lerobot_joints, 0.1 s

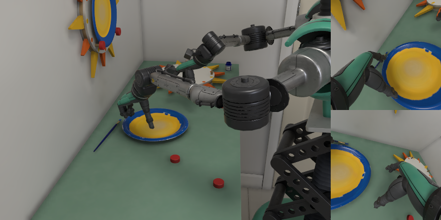R joints 81 9 -77 98 34 -102 96, 508 85 81, 3 10 -99, 95 -30 -1, 96, tips 16 -12 123, 23 106 124, 6 106 125, -10 40 66, -22 39 60. L joints 91 73 -87 101 85 -46 14, 567 302 59, -3 -12 -99, -96 29 0, 96, tips 15 13 123, 24 -106 124, 7 -106 126, -10 -40 66, -21 -39 60. Torso joints 192. Base. Camera 18 1131 603, 42 -78 -46, -89 -46 -3
{"right_j1.pos": 81.3, "right_j2.pos": 8.8, "right_j3.pos": -76.7, "right_j4.pos": 98.1, "right_j5.pos": 33.9, "right_j6.pos": -102.4, "right_j7.pos": 96.3, "right_grip.pos": 100, "right_thumb_x.pos": 15.5, "right_thumb_y.pos": -12.1, "right_thumb_z.pos": 123.1, "right_index_x.pos": 23.5, "right_index_y.pos": 105.7, "right_index_z.pos": 124.3, "right_middle_x.pos": 5.8, "right_middle_y.pos": 105.8, "right_middle_z.pos": 125.3, "right_ring_x.pos": -9.7, "right_ring_y.pos": 40.3, "right_ring_z.pos": 65.9, "right_little_x.pos": -21.5, "right_little_y.pos": 38.7, "right_little_z.pos": 59.6, "left_j1.pos": 90.9, "left_j2.pos": 73.5, "left_j3.pos": -87.2, "left_j4.pos": 100.6, "left_j5.pos": 84.8, "left_j6.pos": -46.2, "left_j7.pos": 13.5, "left_grip.pos": 100, "left_thumb_x.pos": 15.2, "left_thumb_y.pos": 12.6, "left_thumb_z.pos": 122.9, "left_index_x.pos": 23.9, "left_index_y.pos": -105.7, "left_index_z.pos": 124.1, "left_middle_x.pos": 6.7, "left_middle_y.pos": -105.9, "left_middle_z.pos": 125.6, "left_ring_x.pos": -9.9, "left_ring_y.pos": -40.3, "left_ring_z.pos": 65.9, "left_little_x.pos": -21.4, "left_little_y.pos": -39.2, "left_little_z.pos": 59.7, "t1.pos": 191.9, "forward.pos": 0.0, "left.pos": 0.0, "turn_left.pos": 0.0}

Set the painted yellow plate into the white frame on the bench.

{"right_j1.pos": 80.4, "right_j2.pos": 4.1, "right_j3.pos": -78.4, "right_j4.pos": 92.7, "right_j5.pos": 31.0, "right_j6.pos": -100.2, "right_j7.pos": 97.7, "right_grip.pos": 100, "right_thumb_x.pos": 15.5, "right_thumb_y.pos": -12.2, "right_thumb_z.pos": 123.5, "right_index_x.pos": 23.4, "right_index_y.pos": 106.0, "right_index_z.pos": 124.0, "right_middle_x.pos": 5.8, "right_middle_y.pos": 106.0, "right_middle_z.pos": 125.2, "right_ring_x.pos": -9.8, "right_ring_y.pos": 40.3, "right_ring_z.pos": 66.0, "right_little_x.pos": -21.1, "right_little_y.pos": 38.8, "right_little_z.pos": 59.0, "left_j1.pos": 90.3, "left_j2.pos": 75.5, "left_j3.pos": -86.2, "left_j4.pos": 98.1, "left_j5.pos": 84.3, "left_j6.pos": -46.3, "left_j7.pos": 15.1, "left_grip.pos": 99, "left_thumb_x.pos": 15.3, "left_thumb_y.pos": 12.6, "left_thumb_z.pos": 122.9, "left_index_x.pos": 23.9, "left_index_y.pos": -105.8, "left_index_z.pos": 124.1, "left_middle_x.pos": 6.6, "left_middle_y.pos": -106.1, "left_middle_z.pos": 125.5, "left_ring_x.pos": -9.9, "left_ring_y.pos": -40.3, "left_ring_z.pos": 65.8, "left_little_x.pos": -21.0, "left_little_y.pos": -39.3, "left_little_z.pos": 59.2, "t1.pos": 191.9, "forward.pos": 0.1, "left.pos": 0.0, "turn_left.pos": 0.0}
